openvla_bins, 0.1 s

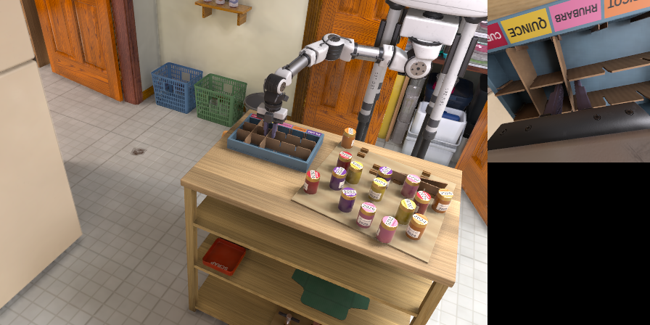R 106 -117 1637, -5 79 61, 91 29 -30, 22. Base. Camera 1783, 6 -79 -60

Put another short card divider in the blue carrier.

130 121 121 128 128 129 52 128 128 128
